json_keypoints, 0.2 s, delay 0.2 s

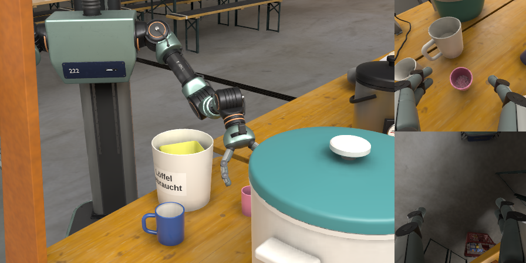R 656 -237 83, 0 0 -100, 0 100 0, 126, tips 0 -75 146, 12 74 147, -12 74 147. L 715 492 109, 68 18 -71, 10 -98 -15, 104, tips 0 62 146, 12 -60 147, -12 -60 147. Camera 1894 291 771, -91 5 -40, 6 100 -1
{"right": {"points": [656.1, -236.9, 203.0, 655.9, -310.1, 83.1, 655.9, -164.0, 82.9], "thumb": [0.0, -74.9, 145.6], "index": [11.5, 73.6, 146.7], "middle": [-11.5, 73.6, 146.7]}, "left": {"points": [633.7, 470.7, 194.0, 721.6, 431.1, 99.3, 708.9, 553.4, 118.0], "thumb": [0.0, 61.6, 145.7], "index": [11.5, -59.5, 146.6], "middle": [-11.5, -60.1, 146.6]}}

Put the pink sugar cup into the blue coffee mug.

{"right": {"points": [656.2, -237.0, 202.6, 656.1, -310.0, 82.6, 656.1, -163.9, 82.6]}, "left": {"points": [647.5, 474.3, 159.0, 734.3, 446.1, 65.8, 723.6, 546.7, 81.6], "thumb": [0.0, 52.9, 145.8], "index": [11.5, -48.6, 146.5], "middle": [-11.5, -44.7, 146.4]}}
